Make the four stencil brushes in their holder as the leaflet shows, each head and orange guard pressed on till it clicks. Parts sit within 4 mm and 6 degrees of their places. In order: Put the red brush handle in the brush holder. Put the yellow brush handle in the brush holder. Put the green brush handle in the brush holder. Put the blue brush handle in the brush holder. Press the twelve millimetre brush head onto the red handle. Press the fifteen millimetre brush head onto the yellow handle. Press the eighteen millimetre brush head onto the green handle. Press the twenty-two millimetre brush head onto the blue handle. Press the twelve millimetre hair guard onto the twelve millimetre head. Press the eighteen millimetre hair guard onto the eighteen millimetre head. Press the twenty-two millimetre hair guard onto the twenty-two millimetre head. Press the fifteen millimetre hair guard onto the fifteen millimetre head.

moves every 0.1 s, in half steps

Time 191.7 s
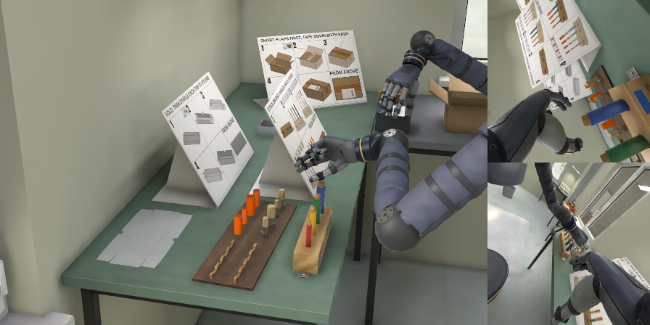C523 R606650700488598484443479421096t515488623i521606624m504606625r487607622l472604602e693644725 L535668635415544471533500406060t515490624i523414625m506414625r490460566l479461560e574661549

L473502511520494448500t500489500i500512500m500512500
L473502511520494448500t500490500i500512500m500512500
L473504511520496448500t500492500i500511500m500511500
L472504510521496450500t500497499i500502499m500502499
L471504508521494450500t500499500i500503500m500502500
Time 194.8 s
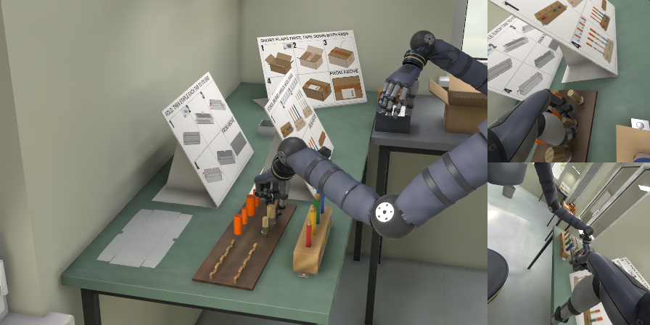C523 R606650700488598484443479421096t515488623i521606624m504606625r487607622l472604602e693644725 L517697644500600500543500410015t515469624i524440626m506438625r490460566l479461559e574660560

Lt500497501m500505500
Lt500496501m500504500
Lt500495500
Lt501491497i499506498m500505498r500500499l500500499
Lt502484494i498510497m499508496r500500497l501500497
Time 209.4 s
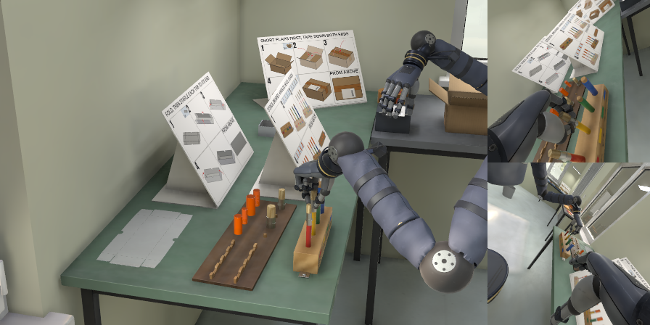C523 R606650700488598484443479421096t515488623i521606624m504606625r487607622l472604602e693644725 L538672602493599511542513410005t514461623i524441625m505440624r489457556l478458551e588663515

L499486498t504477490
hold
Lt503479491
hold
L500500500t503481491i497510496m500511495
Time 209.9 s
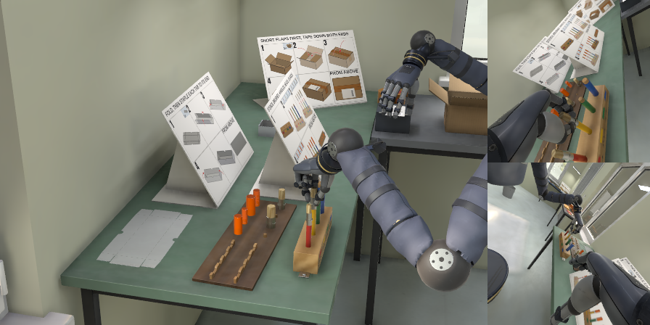C523 R606650700488598484443479421096t515488623i521606624m504606625r487607622l472604602e693644725 L537670602493599511543513410005t515461623i524441625m505441624r489457556l478458551e587662515

Lt503481493m500510496
L500506500t503482493
L500512500t503481492
L500510500
Lt502486495i499508498m500507497
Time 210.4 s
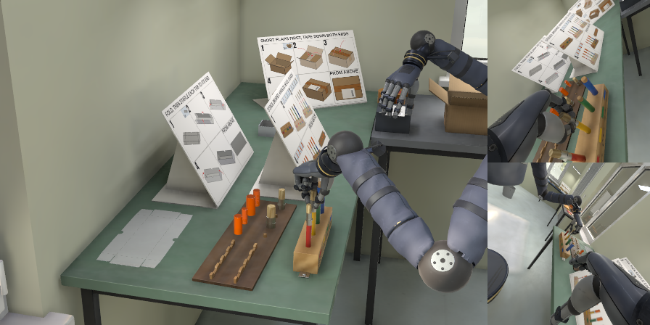C523 R606650700488598484443479421096t515488623i521606624m504606625r487607622l472604602e693644725 L537672602493599511543513410006t515461623i523441625m505441624r489457556l478458551e588662515

Lt500495498i500503499m500503499
Lt500501500i500499500m500499500
Lt500502500i499498500m500498500
Lt500503500i499497500m500497500
Lt500503500i500497500m500497500
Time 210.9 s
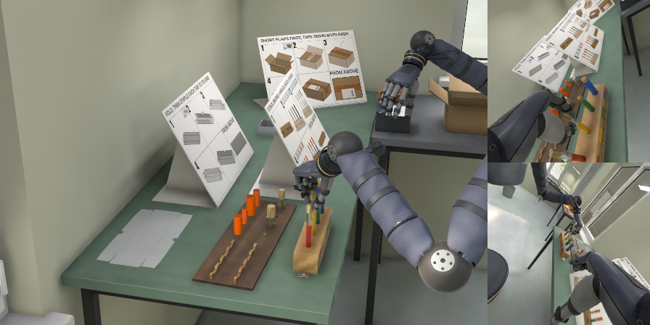C523 R606650700488598484443479421096t515488623i521606624m504606625r487607622l472604602e693644725 L537672602493599511543513410010t515463623i524438625m505439625r489457556l478458551e588662515

hold
Lt500504500i500499500m500499500r500501502l500501501
L500496500t500507501i500497500m501497500r501504503l500500503
L500478500t500509501i500495500m501494500r500501505l500501504
L500456503i500495500r500501504
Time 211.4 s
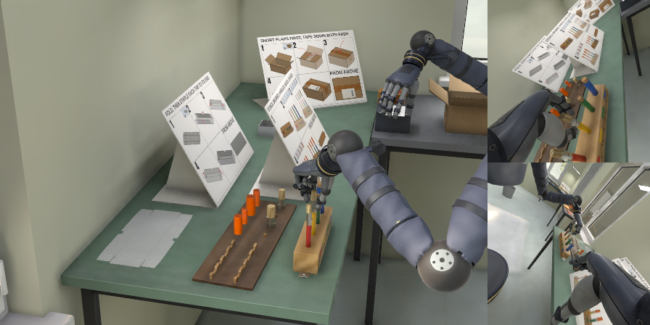C523 R606650700488598484443479421096t515488623i521606624m504606625r487607622l472604602e693644725 L537670602493599511543513410023t514471624i524434625m506434625r490460559l478459554e587662515

L497434515499498498500r500500507l501502505
L491424533497496500500r500501505l501502503
L482452566496492498500t501501500r500500504l501501503
L473492594495488497500e454498602
L469520608495486497500l500500501
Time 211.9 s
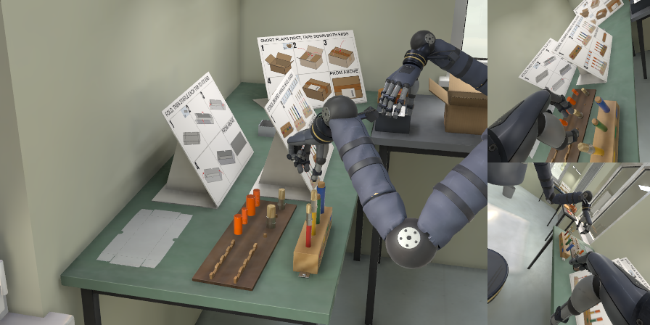C523 R606650700488598484443480421096t515488623i521606624m504606625r487607622l472604602e693644725 L534658615494600508548510413030t515475624i524431625m506430625r490460566l479461559e574658531

L470534606495486497500t500502500i500499500m500499500
L471540604495486497500
L469542602495486497500
L471546604497484497500e488484584
L472552599497484497500e488476574
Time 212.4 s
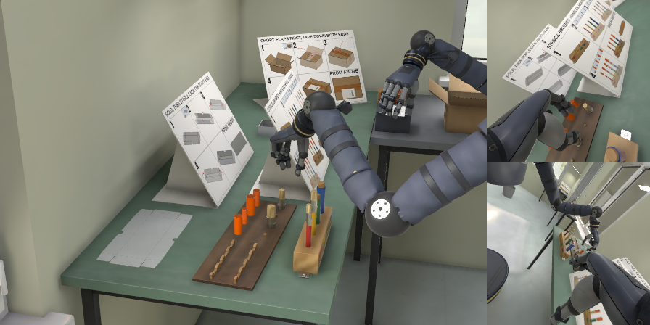C523 R606650700488598484443480421096t515488623i521606624m504606625r487607622l472604602e693644726 L525668643499600502559503420033t515477624i524430625m506429625r490460566l478461559e569656557

L474562583496488498500
L479568563497490500500
L489564537500494500500
L496550514
L500530500
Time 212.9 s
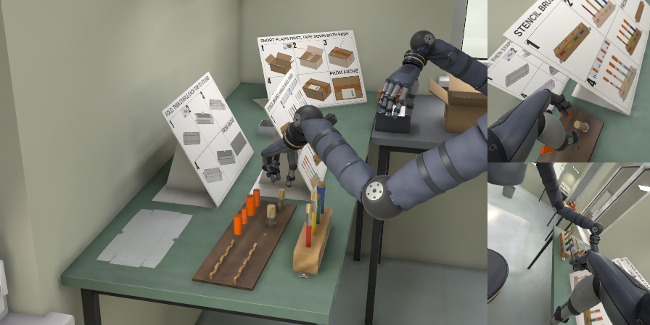C523 R606650700488598484443479421096t515488623i521606624m504606625r487607622l472604602e693644725 L521684658500600499565499424033t515477624i524430625m506429625r490460566l478461559e571654569

L500512497
hold
hold
L499516498
L499534498
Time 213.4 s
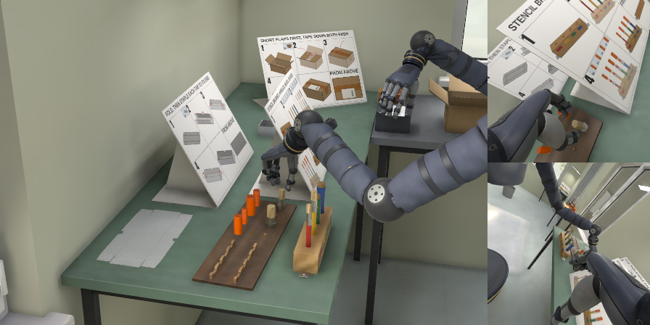C523 R606650700488598484443479421096t515488623i521606624m504606625r487607622l472604602e693644725 L521686657500600500565500424033t515477624i524430625m506429625r490460566l478461559e572656569

L500544497
L502542499
L500536500
L501526502
L500514500
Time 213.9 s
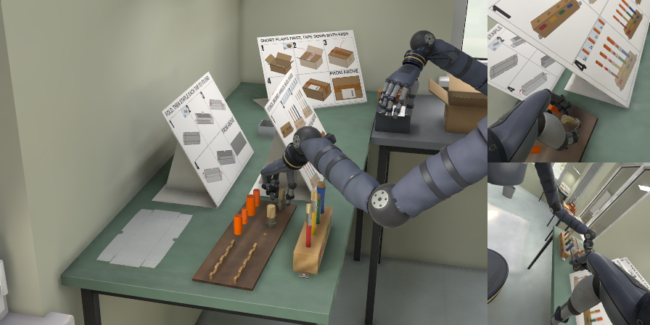C523 R606650700488598484443479421096t515488623i521606624m504606625r487607622l472604602e693644725 L521697657500600500565500424033t515477624i524430625m506429625r490460566l478461559e574658569

hold
hold
Lt500496500i500504500m500503500
Lt500488500i500511500m500511500
hold
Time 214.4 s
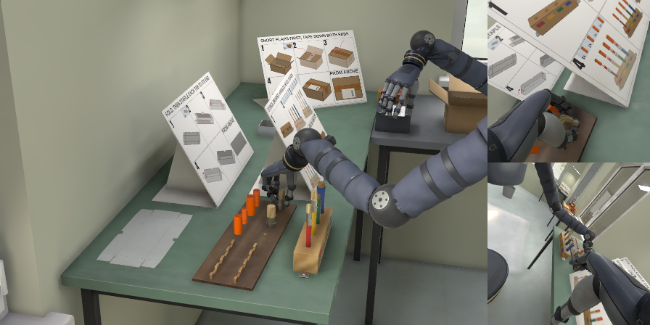C523 R606650700488598484443479421096t515488623i521606624m504606625r487607622l472604602e693644725 L521697657500600500565500424020t515471624i524436626m506436625r490460566l478461559e574659569

Lt501490498i499504499m500504499r500500499l501500500
Lt500499500i500503500m500502500r500500501
Lt501492498i499506499m500504499r500500499
Lt502480493i498513496m499511496r500500497l500499498
Lt504467484i497518492m499516492l500500497
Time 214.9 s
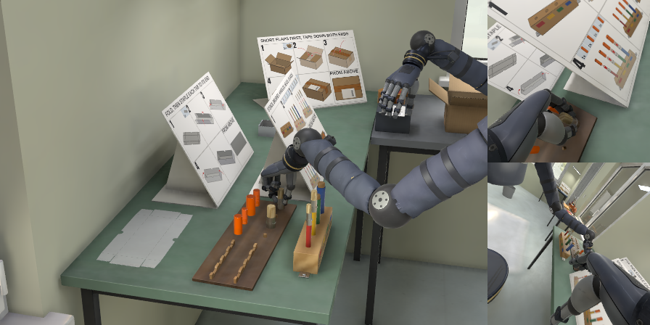C523 R606650700488598484443479421096t515488623i521606624m504606625r487607622l472604602e693644725 L521697657500600500565500424010t515466624i523440625m506441624r490460564l479460558e574659569

Lt504471487i498516494m499513494r500500497
Lt503474489i498514494m500511495r500500497l501499498
Lt503478491i498513495m500510496l501499498
Lt502481493i497511496m500509496r500500497l501499498
Lt502484495i498509497m500507497l500500498
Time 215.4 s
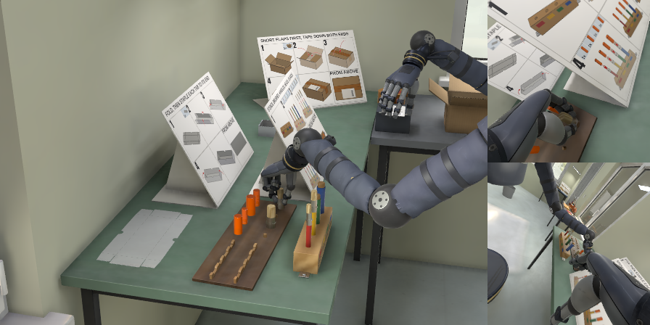C523 R606650700488598484443479421096t515488623i521606624m504606625r487607622l472604602e693644725 L521697657500600500565500424009t515465624i524441625m506441625r490460560l479460554e574659569

L502498499t501488496i498507498m500506498r500499497l500500498
L500484500t501490497i498506498m500505498l500500498
L502468499t501491497m500504498r500499498l500499498
L502448493500502500500t501492497i499506498r500499498
L508434481500504500500
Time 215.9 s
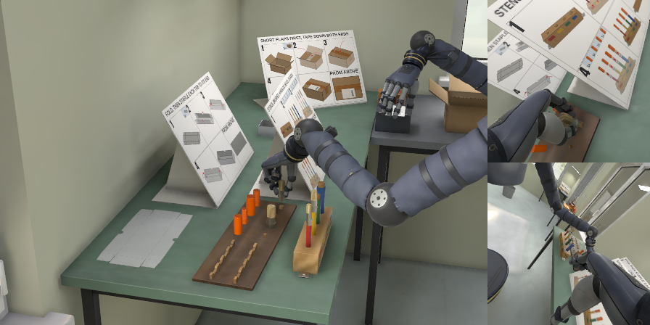C523 R606650700488598484443479421096t515488623i521606624m504606625r487607622l472604602e693644725 L521689656500600500564500424011t515466624i524440625m506441624r490458557l478459552e573657568

L519424459502510499500t501489497r500499499l500499499
L529422438500514500500t502485496i498508498m499506498r499499499
L538430420499518498500t502483494i498509497m499507497e485494424
L542440412499518498500
L544446408499518498500t501487496i498509497m500506498r500499500
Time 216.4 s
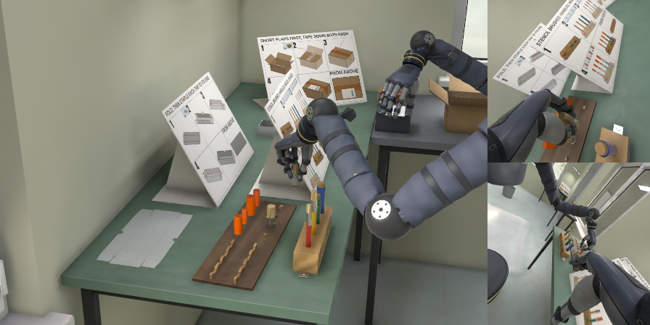C523 R606650700488598484443479421096t515488623i521606624m504606625r487607622l472604602e693644725 L531670637499600500553501415009t515465624i524441626m506441625r490458556l478458551e569656551

L544448408499518498500t501489496i498508497m500505498
L544456411499516498500t501489497i498507497
L539468417500514497500t501490497
L527498442i499506498m500504498
L515522470499504498500
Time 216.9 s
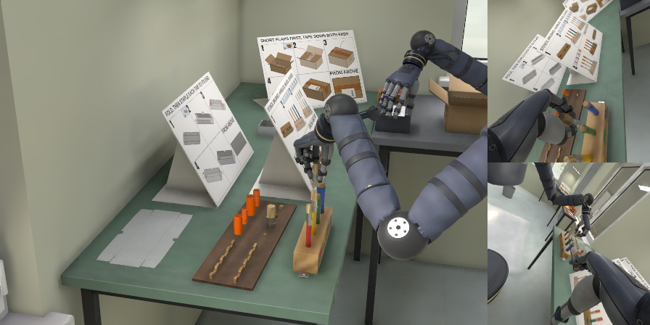C523 R606650700488598484443479421096t515488623i521606624m504606625r487607622l472604602e693644725 L540663617500600501544501410010t515466624i524441625m506441624r490457556l478458551e572655532

L505520491t501488496i499507498
L502508499499500498500m500505498
L500502500
hold
hold
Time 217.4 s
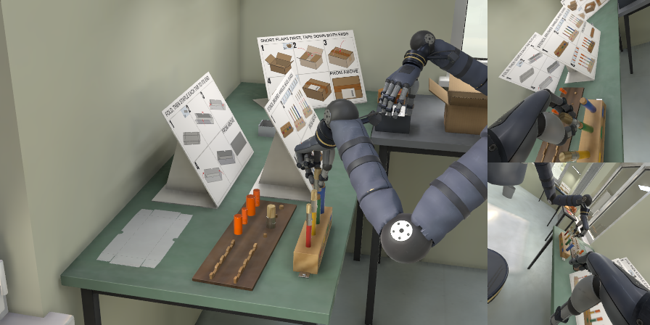C523 R606650700488598484443479421096t515488623i521606624m504606625r487607622l472604602e693644725 L541665617500600500543500410010t515466624i524441625m506441624r490457556l478458551e573656530

L500504497507500502500
L501508494511500504500
L501512494508500504500
L500512497504500502500
L500514500
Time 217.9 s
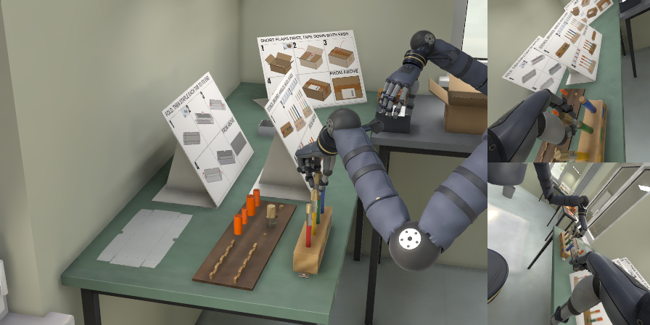C523 R606650700488598484443479421096t515488623i521606624m504606625r487607622l472604602e693644725 L541668616498600506543506410010t515466624i524441625m506441624r490457556l478458551e577659527

L501514502
L501514502
L502516499
L500520497i498508497
L499524498t501488496
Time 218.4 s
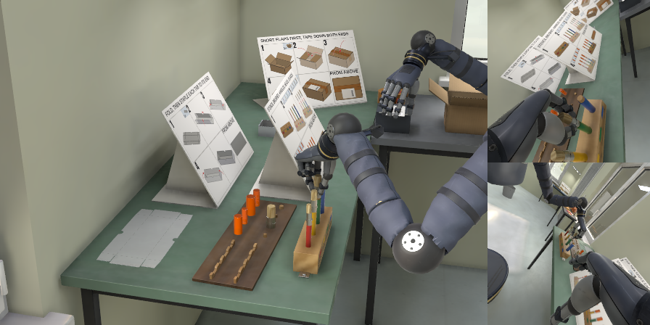C523 R606650700487598484443479421096t515488623i521606624m504606625r487607622l472604602e693644725 L541670616497600507543507410010t515466624i524441625m506441624r490457556l478458551e578660526

L500526500t502486496i498509497m500506498
L500528500t502483495i498509497
L499522498t502481494i498510497m500507498
L500520497t502481493i498509497m500507497
L500512497t502482494m500507498
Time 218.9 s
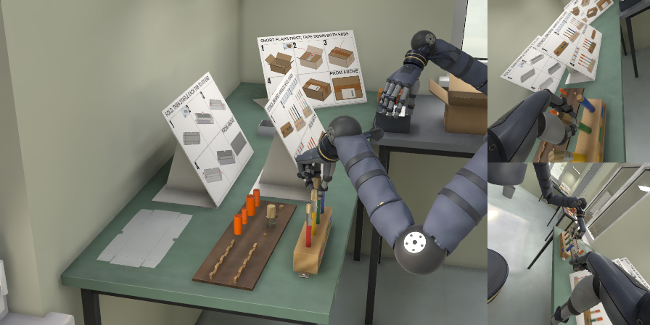C523 R607650700487598484443479421096t515488623i521606624m504606625r487607622l472604602e693644725 L541671617497600507543508410009t515465624i524441625m506441624r490457556l478458551e579660526

L500502497t502484494i498508497
L500494500t502485495m500507498
L500488500t502486495m500506498
L500488500t501487496i498507498
Lm500505498
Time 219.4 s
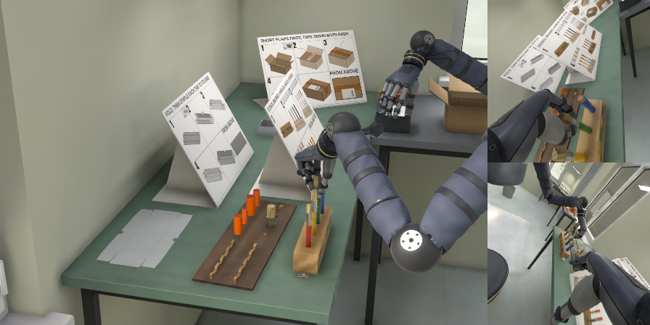C523 R606650700488598484443479421096t515488623i521606624m504606625r487607622l472604602e693644725 L541669616498600506543506410010t515466624i524441625m506441624r490457556l478458551e578659526

Lt501488496i499507498
Lt501489496
Lt501490497i499506498m500504498
L502504499
L502510499t501490497
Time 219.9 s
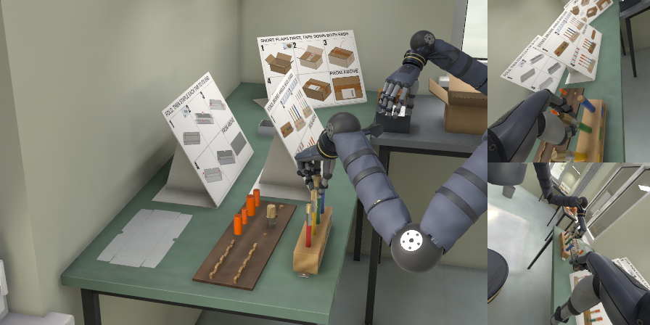C523 R606650700488598484443479421096t515488623i521606624m504606625r487607622l472604602e693644725 L541670616498600506543506410010t515466624i524441625m505441624r490457556l478458551e578659526

L500508500
L500504500t501492498i499504499m500503499
Lt500497500i500501500m500501500
Lt500501500i500499500m500499500
L500500500t500502500i500498500m500498500
Lt500503500i500497500m500497500
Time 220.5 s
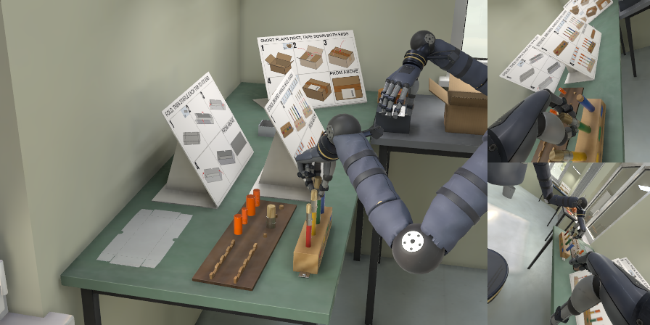C523 R606650700488598484443479421096t515488623i521606624m504606625r487607622l472604602e693644725 L541671616498600506543506410013t515468624i524439626m505440624r490457556l478458551e578660526

Lt500504500i500496500m500496500
hold
Li500497500r500502503l500502504
Lm501498501l500501503
Lr500502507l501502506
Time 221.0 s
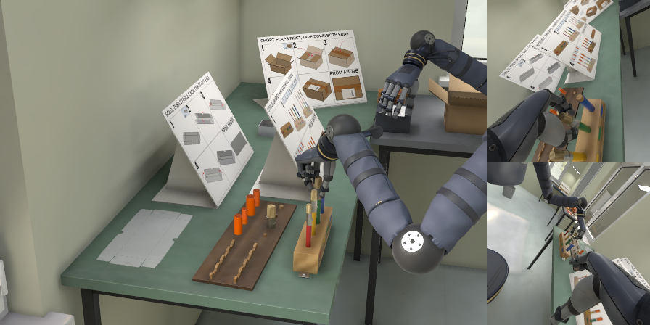C523 R606650700488598484443479421096t515488623i521606624m504606625r487607622l472604602e693644725 L541671616498600506543506410021t515472624i524435626m506436625r490459558l478459553e578660526

L500496500t500504500i499497500m501496501r500500504l500500503
L500476500t500506500i499495500m500494500r500500503l500500503
L494452502500502500500r500500502l500500502
L473432514497516500500r500500502
L446430528496530498500r500500502
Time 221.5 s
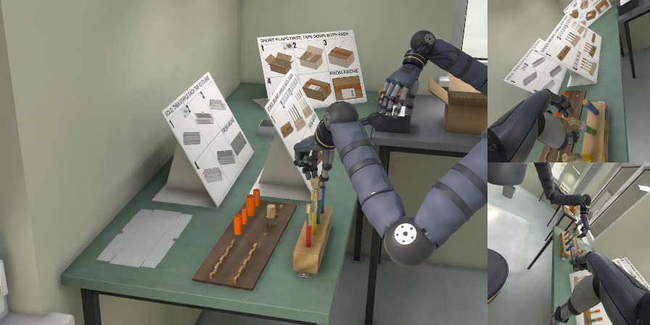C523 R606650700488598484443479421096t515488623i521606624m504606625r487607622l472604602e693644725 L538662618498600505539506408033t515477624i523430626m506429625r490459564l478460558e573655529

L417458544496542498500r500500502l501500501
L400500555494548499500
L405542551496550501500r500501501
L423572542496546501500t500502500i500498500m500498500l500501501
L455596524497528503500
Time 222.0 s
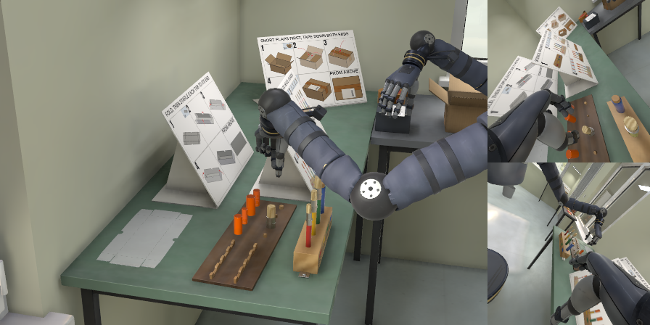C523 R606650700488598484443479421096t515488623i521606624m504606625r487607622l472604602e693644725 L517662629501600501501501400033t515478624i523429626m506429625r490460566l479460559e560642550

L483608508500510503500
L499594498501502502500
L502566499
L500534500
hold
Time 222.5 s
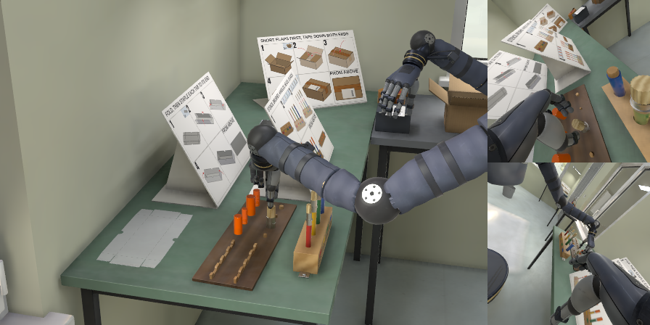C523 R606650700488598484443480421096t515488623i521606624m504606625r487607622l472604602e693644725 L513684631500600501492501400037t515479624i523428626m506427625r490460566l478461560e564648553

hold
L500500497
hold
hold
hold
hold
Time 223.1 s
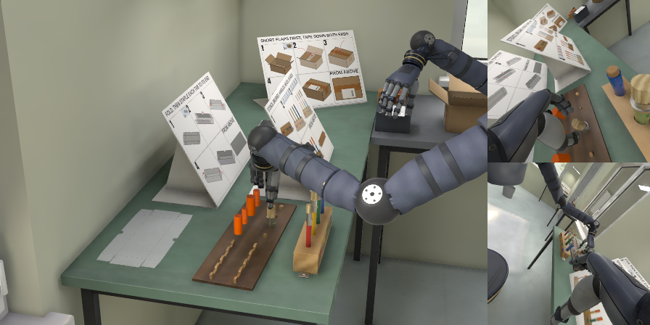C523 R606650700488598484443479421096t515488623i521606624m504606625r487607622l472604602e693644725 L513684631500600501492501400037t515479624i523428626m506427625r490460566l478461560e564648553

hold
L500516497
L502534499497500500500
L503546500
L501546502
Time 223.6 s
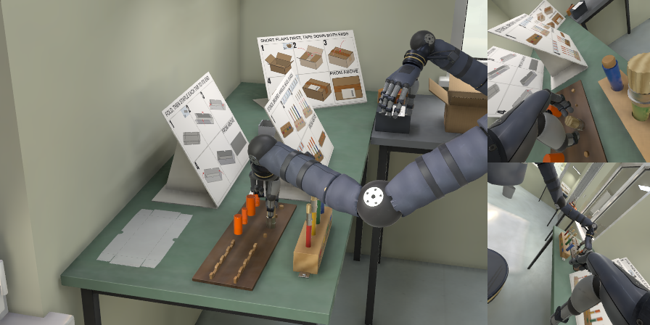C523 R606650700488598484443479421096t515488623i521606624m504606625r487607622l472604602e693644725 L513692631500600499492499400037t515479624i523428626m506427625r490460566l478461560e565650554

L500538500
L500526500
L500514500
hold
L500500500
Lt500495500i500506500m500504500
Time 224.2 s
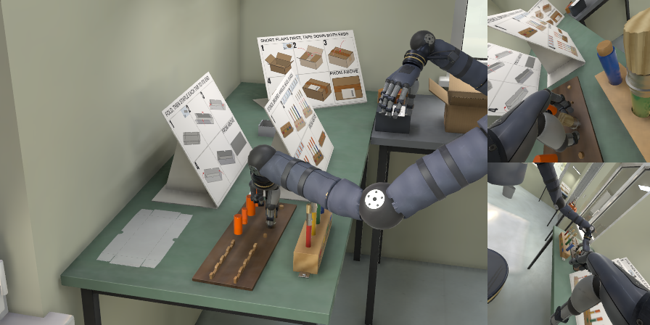C523 R606650700488598484443479421096t515488623i521606624m504606625r487607622l472604602e693644725 L513697631500600499492499400037t515479624i523428626m506427625r490460566l478461560e566652555

Lt500488500i500511500m500512500
Lt501489498i500506499m500505499r500500499l501500499
Lt500498500i500504500m500502500r500500501l501500500
Lt500498500i500503500m500503500
Lt501491497i499507498m500507498r500500499l500500499
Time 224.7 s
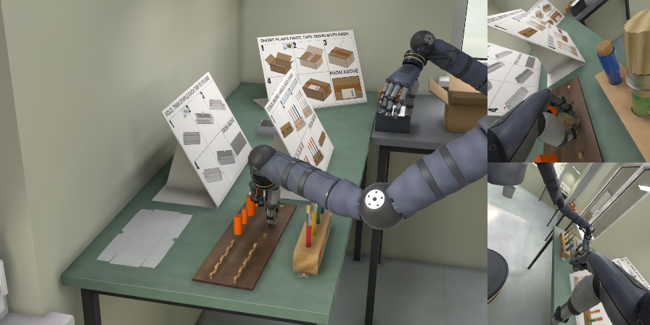C523 R606650700488598484443479421096t515488623i521606624m504606625r487607622l472604602e693644725 L513697631500600499492499400019t515470624i523437626m506436625r490460566l479461560e566652555

Lt503473490i498514495m499514494r500500497l500500498
Lt505463482i497519491m499517491l500500497
Lt504468485i498518493m499515493r500500497
Lt503475490i498515494m500512495r500500497l501499497
Lt503481493i498513496m500509497r500500497
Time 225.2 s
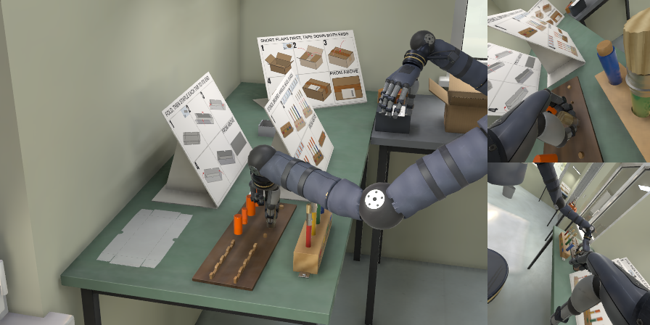C523 R606650700488598484443479421096t515488623i521606624m504606625r487607622l472604602e693644725 L513697631500600499492499400013t515467623i524438625m505439624r490460562l479460556e566652554

Lt502483494i498512496r500500497l501499498
Lt502485495i498511497m500507498r500500497l500500498
L500498500t501488497i498509497m500505498l500500498
L500482500t501489497r500499497l500500498
L500464500t501490497i499507497m501504498l500499498
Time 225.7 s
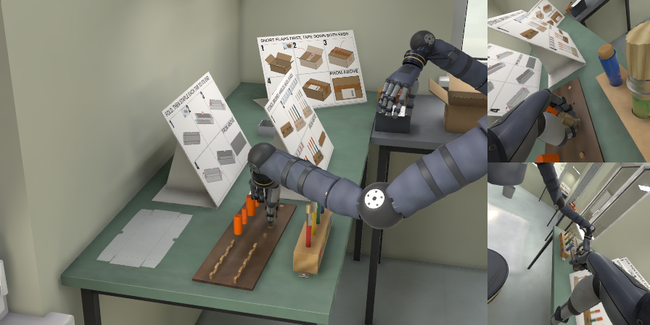C523 R606650700488598484443479421096t515488623i521606624m504606625r487607622l472604602e693644725 L513694631500600499492499400015t514468624i523438625m505439624r490460558l479460552e566651554

L500440500t502490497i499506498m501503499
L502418499r500499499l500499499
L510398500500490500500t502488496i499507498m500504498r499498499l500499499
L523392500500480500500t501487496i499508498m500505498
L557410500500464500500t501486496i498509498
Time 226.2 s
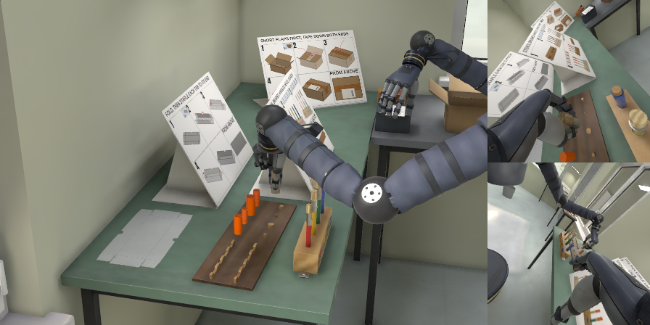C523 R606650700488598484443479421096t515488623i521606624m504606625r487607622l472604602e693644725 L517670631499600499503499400015t515468623i524438625m506438624r490458556l478458551e563646550

L588438501500452500500t502483494i498511496m500507497r500499500
L607464501502448499500t502481494i498512496m499508497
L607478501502450499500
L585494503502466499500t503482494i498511496
L557504503500482497500t503483494i497510496m500507497
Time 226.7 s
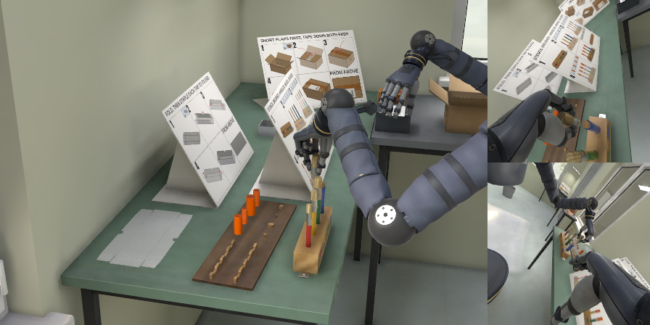C523 R606650700488598484443479421096t515488623i521606624m504606625r487607622l472604602e693644725 L542663631499600501542501409014t514467624i525439625m506439624r490457556l478458551e569655542

L527506501t503485495i497510497m500506498
Lt502486495i498509497
L500500500t502489496i499508497m500504498
Lt501492498i499507498m501503499
hold
